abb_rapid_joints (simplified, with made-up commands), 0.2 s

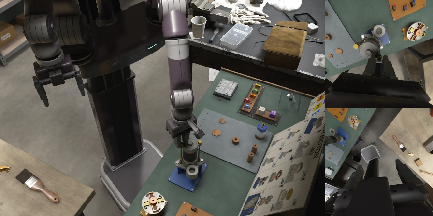R joints 33 -1 3 129 0 50 -17, 284 -333 473, 0 0 -100, -26 -97 0, 94. L joints -29 50 30 67 0 33 -161, 462 -38 191, 0 0 -100, -18 -98 0, 21. Torso joints 962. Base. Camera 1001 -486 1119, -56 39 -73, 60 80 -4
T_ROB_R: MoveAbsJ [32.6,-1.3,2.6,128.7,-0.2,50.0,-17.4], v10, fine, tool0;
T_ROB_R: g_MoveTo 94.0;
T_ROB_L: MoveAbsJ [-29.3,49.8,30.4,67.1,0.3,32.6,-161.4], v10, fine, tool0;
T_ROB_L: g_MoveTo 20.6;
Set_torso [962.3];
Set_base [0.0,0.0,0.0];

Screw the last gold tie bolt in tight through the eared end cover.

T_ROB_L: MoveAbsJ [-29.4,49.8,30.5,67.2,0.2,32.4,-135.4], v10, fine, tool0;
Set_base [0.0,-0.1,0.0];
